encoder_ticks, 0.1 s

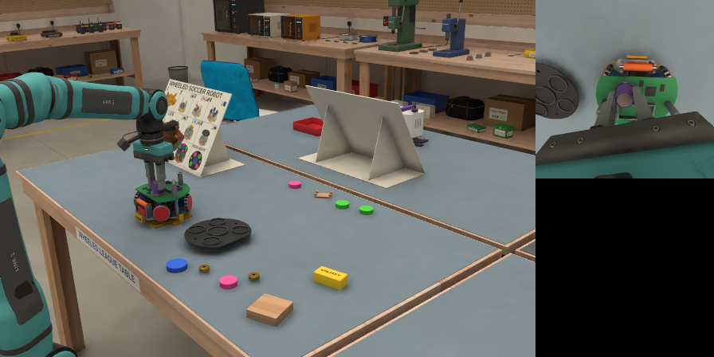R joints -30 -9 114 0 75 11, 487 246 113, 0 0 -100, -32 95 0, 28. Base. Camera -100 -1189 670, 52 78 -34, 82 -56 -4
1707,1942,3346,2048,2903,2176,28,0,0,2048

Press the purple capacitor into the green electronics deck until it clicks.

1706,1944,3354,2048,2894,2176,0,0,0,2048
